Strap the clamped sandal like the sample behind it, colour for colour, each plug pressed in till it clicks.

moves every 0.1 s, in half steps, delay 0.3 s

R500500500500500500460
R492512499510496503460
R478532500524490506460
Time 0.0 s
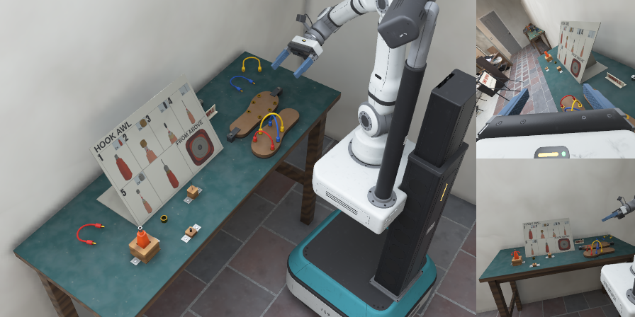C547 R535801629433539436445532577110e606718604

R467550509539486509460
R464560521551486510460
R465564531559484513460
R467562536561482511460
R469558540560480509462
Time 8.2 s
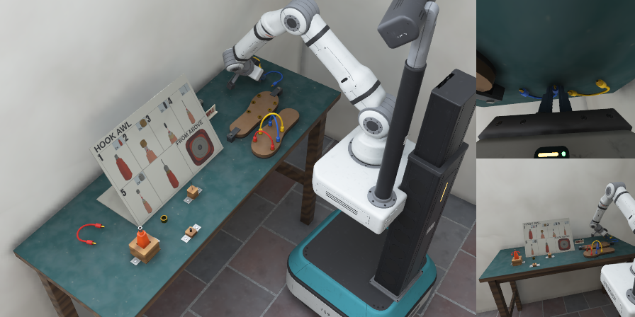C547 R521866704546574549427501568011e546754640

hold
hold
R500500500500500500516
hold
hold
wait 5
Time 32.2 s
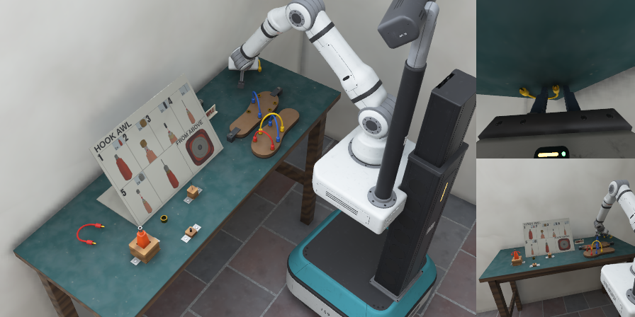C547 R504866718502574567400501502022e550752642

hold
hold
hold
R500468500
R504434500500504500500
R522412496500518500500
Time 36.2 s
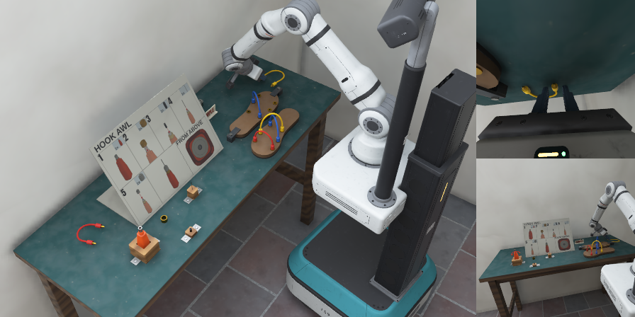C547 R519861701544576547426500567027e547751637

R509484511455500543500
R511484511452500544500
R511482511452500544500
R511482511452500544500
R509484511452500544500
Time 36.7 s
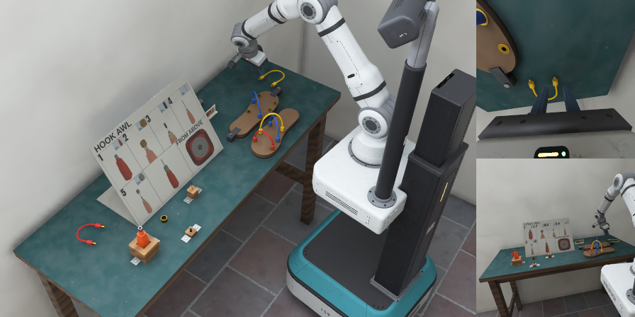C547 R518855700519596520426500568030e563741641

R511484511452500544500
R509484511452500544500
R509484511452500544500
R509488509452500544500
R509496509457500543500
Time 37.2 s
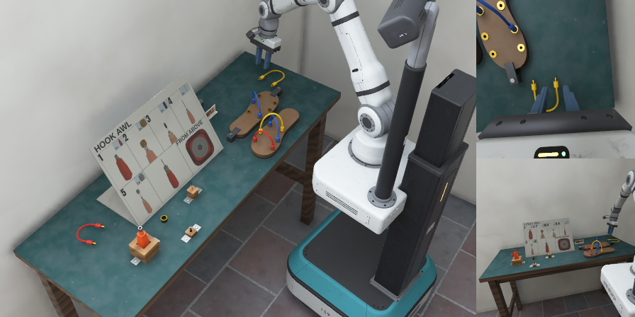C547 R521851703480596479427500568030e575743654

R508516507472500528500
R502532502487500511500
R500526498
R500512498
hold
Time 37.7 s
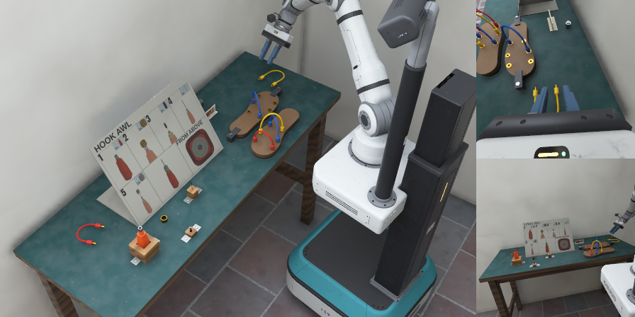C547 R523851706452572450427499568030e580754668

hold
R493522491500496500500
R487544485500492500500
R485554485
R491544491
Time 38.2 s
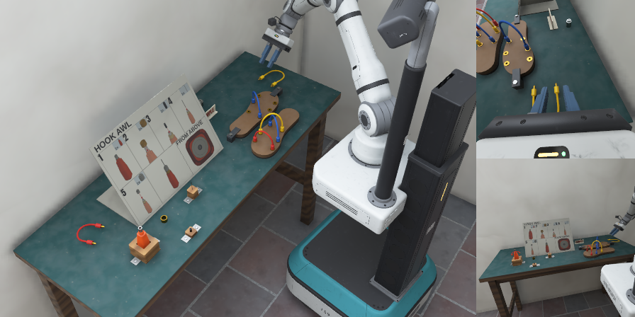C547 R523854705452572449427499568030e579755668

R496532494
R498524496
R498516498
R500508500
R500504500500500500470
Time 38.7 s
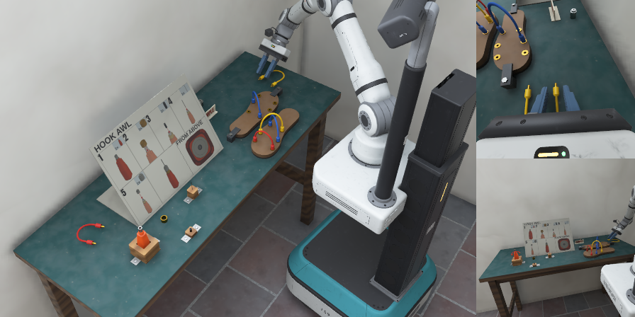C547 R520865703454572448425500566030e576761671

hold
hold
hold
hold
hold
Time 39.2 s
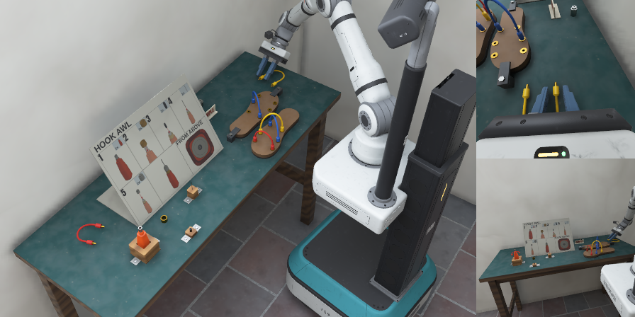C547 R520866703454572448425500566019e575761672

hold
hold
R500470500
R498436500502498502500
R490416501513490511500
R480424502525480520500
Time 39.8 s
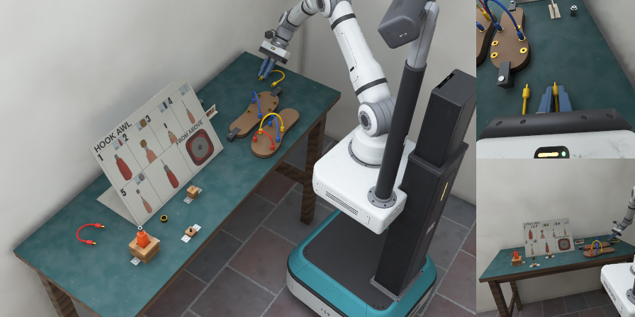C547 R520864703454572448425500566011e576760671

R469448506534472529500
R465470507538468533500
R466484503542466533500
R470486498542464531500
R479484484542462529500
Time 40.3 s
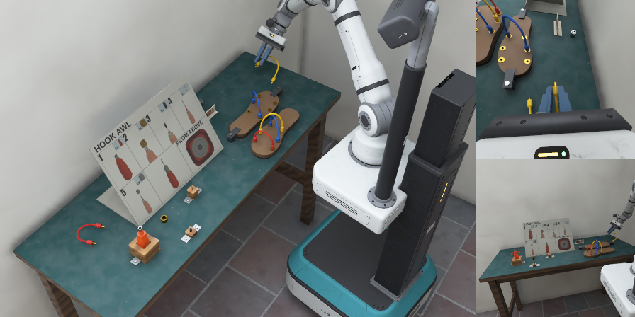C547 R515848704449573455417471548011e577751663

R490484475542462527500
R497484464544462527500
R499484460542460527500
R501484458542458525500
R503486456542458523500
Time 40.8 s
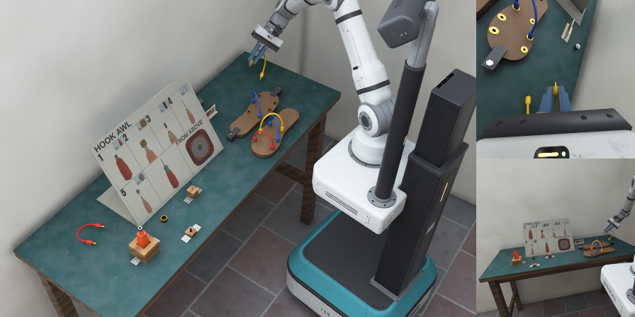C547 R510845699442574465421439502011e578744656

R504484454542458521500
R504484454540456521500
R501484456540454521500
R501484456540454521500
R504482454538454521500
